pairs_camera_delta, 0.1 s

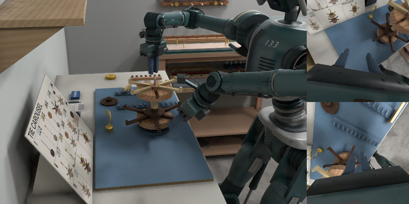R -1 -131 1520, -1 90 44, 69 -31 65, 17. L 73 59 1147, -53 54 66, 56 -36 75, 52. Base. Camera 756, 1 -90 -44

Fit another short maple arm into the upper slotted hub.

R: position x=+17 y=+1 z=+52 rotation rx=-0.1 ry=+7.8 rz=+3.8 | L: position x=+0 y=+0 z=+0 rotation rx=-0.1 ry=+0.0 rz=+0.0 | base forward=+0 left=+0 turn_left=+0.0
